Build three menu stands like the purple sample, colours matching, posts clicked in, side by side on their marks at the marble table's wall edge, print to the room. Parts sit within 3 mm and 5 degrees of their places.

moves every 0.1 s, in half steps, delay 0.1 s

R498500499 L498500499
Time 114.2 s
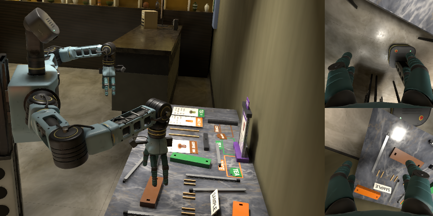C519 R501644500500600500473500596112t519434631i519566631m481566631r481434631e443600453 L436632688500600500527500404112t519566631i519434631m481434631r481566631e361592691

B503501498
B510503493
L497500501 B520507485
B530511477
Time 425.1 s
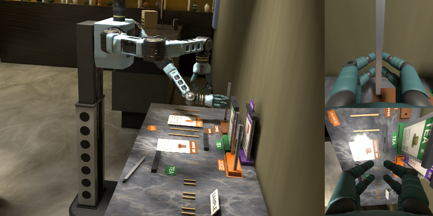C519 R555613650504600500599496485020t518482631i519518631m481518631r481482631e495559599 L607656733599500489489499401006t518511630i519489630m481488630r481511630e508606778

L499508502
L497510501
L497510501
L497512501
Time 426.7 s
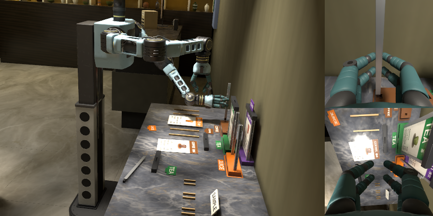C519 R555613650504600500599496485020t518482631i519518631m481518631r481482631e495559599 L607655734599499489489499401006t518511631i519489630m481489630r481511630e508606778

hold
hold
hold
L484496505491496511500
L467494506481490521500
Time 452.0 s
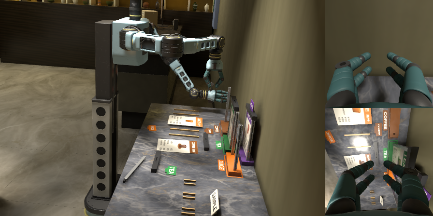C519 R576613677503600499599497485020t518482631i519518631m481518631r481482631e517559626 L622663785599501489489500401034t519525631i519475631m481475631r481525631e522606820

hold
hold
hold
hold
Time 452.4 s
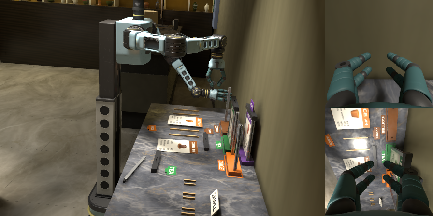C519 R577613677504600500599496485020t518482631i519518631m481518631r481482631e517559627 L622661785599501489489501401034t519525631i519475631m481475631r481525631e522606820

hold
hold
hold
hold
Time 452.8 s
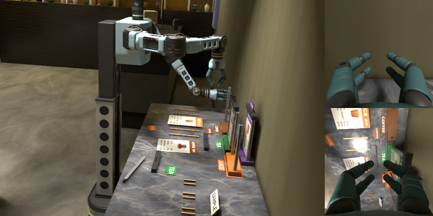C519 R578613678504600500599496485020t518482631i519518631m481518631r481482631e518559627 L623662786599501489489501401034t519525631i519475631m481475631r481525631e523606820

hold
hold
hold
R497500501501498498500t500501500i500499500m500499500r500502500 L497498501t500499500m500501500
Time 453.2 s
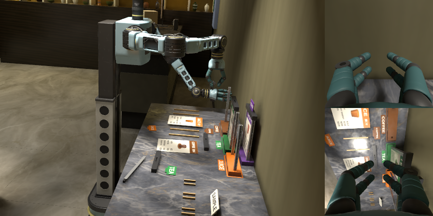C519 R577613678504600500599496485020t518482631i519518631m481518631r481482631e518559627 L623662786599501489489501401034t519525631i519475631m481475631r481525631e523606820

R491500504507488495500t500502499i500496499m500497499r500505498 L488490500502502508500t500497499i500503500m500504499r500497500
R481502505515476490500t500506498i500491497m500491497r500510497 L477482501503506520500t500491497i500513497m500514496r500487497
R465514510523462483500t500502500i500497499m500497499r500503499 L464466503504516537500t500497499i500504499m500505499r500496499
R448530514529450477500t500504499i500493498m500493498r500507498 L456452505505528549500t500491498i500513496m500513496r500487496
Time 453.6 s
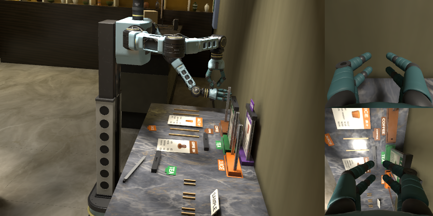C519 R576613679507600504599494492011t518485630i519513630m481513630r481488630e514560624 L621661786599507488488501401023t519520629i519481630m481482629r481519630e521603827

R428552522532444472500t500499501i500500501m500501501r500500501 L458440506504544555500t500504502i500495502m500494502r500505502
R414570527533440470500t500503499i500494499m500494499r500506499 L461432503502554554500m500493502
R403588533532442472500t500498501i500505502m500504502r500495502 L469432498500560548500
R395600540529444473500 L473434492498562540500
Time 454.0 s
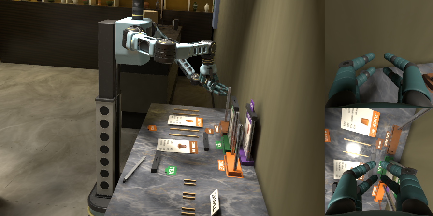C519 R566621682517596524596478519006t518487630i519509629m481510629r481491629e501566614 L615653787589534469468497405025t519521631i519480630m481480630r481520631e517587843

R393606548524448477500 L476440486500562532500
R392608554519454479500 L474446481504560525500
R395606560514460480500 L467444465510564519500
R400604568510464483500 L458438444514570515500
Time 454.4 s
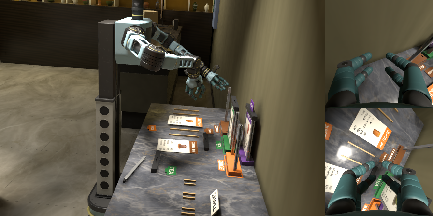C519 R550638690520589540584463541014t518485631i519515631m481514631r481486631e491572610 L611645783567548443440490420029t519523631i519478631m481477631r481523631e512585846

R404602577503470486500 L449440419518576513500
R406598585499474490500e530562533 L440444399526578510500
R411592597491480492500 L431454386535576508500
R415586606484486496500 L425464377542572507500
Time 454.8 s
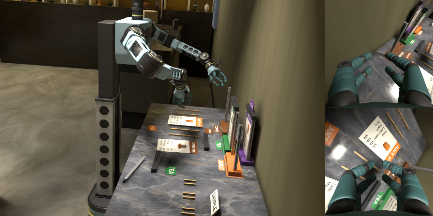C519 R536654702520587545573456553014t518485631i519515631m481515631r481485631e494582614 L602636771538559428415492448029t519523631i519477631m481477631r481523631e517583844

R425578616476492502500 L420478373548568509500
R432568625467498506500 L419490372554564510500
R445556630457504515500 L420504373558558512500
R453546628450508520500 L425516377562554516500
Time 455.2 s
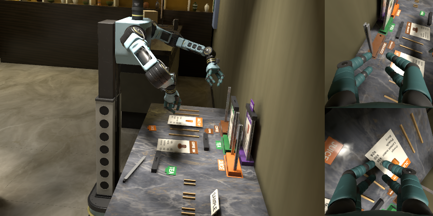C519 R524667720516593533571465562014t518485631i519515631m481515631r481485631e507598632 L589633751509577437402496481029t519523631i519477631m481477631r481523631e529582835

R465532607451510523500 L430532385564548520500
R471520580457510524500 L434546394567544524500
R480510551469508519500 L440564407567538528500
R486504529478506515500 L451576420564532529500
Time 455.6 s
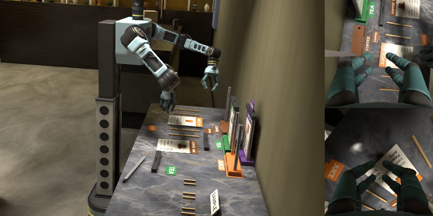C519 R519673736505600508577491563014t518485631i519515631m481515631r481485631e516605658 L578639734486593466401487505029t519523631i519477631m481477631r481523631e543582811

R490502513 L463574440553522528500
R494502506493502505500 L474564460542514524500
L483546477530508517500
L488532489519506511500
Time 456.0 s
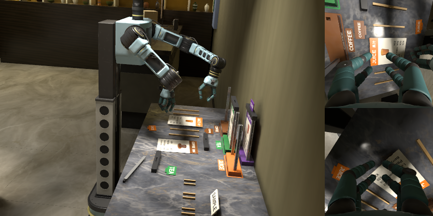C519 R518673738500600500578500562014t518485631i519515631m481515631r481485631e516606663 L572651726469595497405470511029t519523631i519477631m481477631r481523631e546583787

L492518493
L495510497506502501500
hold
hold
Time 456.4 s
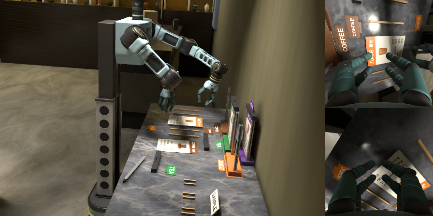C519 R518674738500600500578500562014t518485631i519515631m481515631r481485631e516606663 L571654725466594504407466511029t519523631i519477631m481477631r481523631e545584782

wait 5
R498500499
hold
hold
R499516497
R498534495
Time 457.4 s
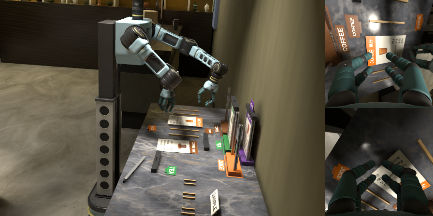C519 R518674738500600500578500562014t518485631i519515631m481515631r481485631e516606663 L571654724466594504407466511029t519523631i519477631m481477631r481523631e545584782

R499550493
R499554493501498498500
R498550495
R497542496
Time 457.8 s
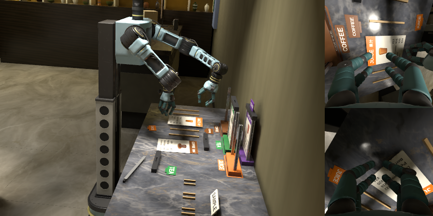C519 R518681737500600500578500562014t518485631i519515631m481515631r481485631e515608663 L571654724466594504407466511029t519523631i519477631m481477631r481523631e545584782

R497530498
R496520500500500500500
R496514500
R496510500e492508502
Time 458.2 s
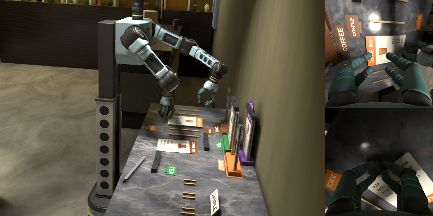C519 R518686737500600500578500563014t518485631i519515631m481515631r481485631e514609664 L571654725466594504407466511029t519523631i519477631m481477631r481523631e545584782

R496512500
R496514500
R494514499m500502501
R494512499
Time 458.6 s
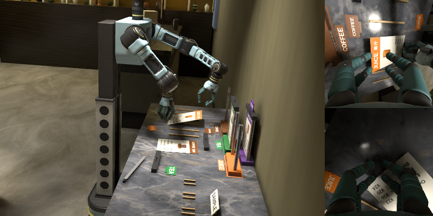C519 R517687737501600500578500563014t518485631i519515631m481513630r481485631e513610664 L571654724466594504407466511029t519523631i519477631m481477631r481523631e545584782

hold
R498508499m500504502
Rm500505502
Rm500506503
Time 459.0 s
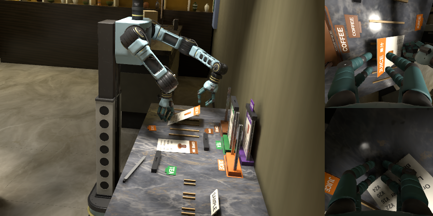C519 R517688737501600500578499563014t518485631i519515631m481511629r481485631e513610665 L571654725466594504407466511029t519523631i519477631m481477631r481523631e545584782

Rm500507503
Rm500508503
Rm500509504 L500502500
Rm500510504 L499518497
Rm500511504 L497536496
Rm500512504 L497552494
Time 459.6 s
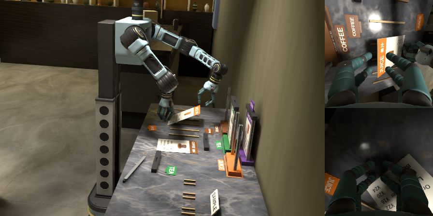C519 R517688737501600500578499563014t518485631i519515631m481511630r481485631e513610665 L571656724466594504407466511029t519523631i519477631m481477631r481523631e545585781

Rm500513504 L497556494498500499500
Rm500513505 L493546496
Rm500514505 L491534500
Rm500515505 L488522500
